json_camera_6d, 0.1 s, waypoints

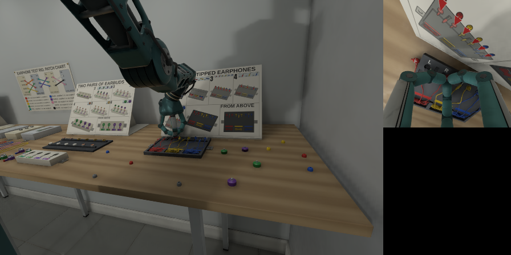R -69 34 697, 9 95 29, 95 1 -32, 6, tips 0 -12 136, 10 6 136, -9 5 136. Base. Camera 255, -10 -95 -30
{"arm": {"position": [-0.069, 0.034, 0.697], "rotation": [0.309, -0.307, 0.900, 0.946, 0.006, -0.323], "gripper": 0.006, "thumb": [0.000, -0.012, 0.136], "index": [0.010, 0.006, 0.136], "middle": [-0.009, 0.005, 0.136]}, "base": [0.000, 0.000, 0.000]}

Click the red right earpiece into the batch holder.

{"arm": {"position": [-0.069, 0.042, 0.700], "rotation": [0.309, -0.312, 0.899, 0.947, 0.008, -0.322], "gripper": 0.006, "thumb": [0.000, -0.012, 0.136], "index": [0.010, 0.005, 0.137], "middle": [-0.009, 0.006, 0.136]}, "base": [0.000, 0.000, 0.001]}
